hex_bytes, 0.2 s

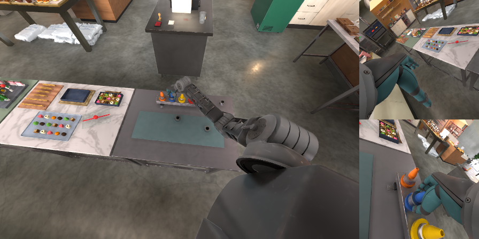R -58 738 602, 0 100 -1, -70 0 72, 37, tips 14 20 124, 24 73 125, 6 71 125, -10 41 59. L -486 382 -119, 0 100 0, 86 0 -50, 96, tips 15 12 123, 21 -106 124, 4 -106 125, -13 -107 122. Base. Head -60 62. Camera 818, 0 88 47, 100 0 0

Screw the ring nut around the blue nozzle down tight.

7FC8028017F6804D26C4B80080080080080080080080080080080C7EF800800800800800800000800800800800800800800800800800800800800800800800800
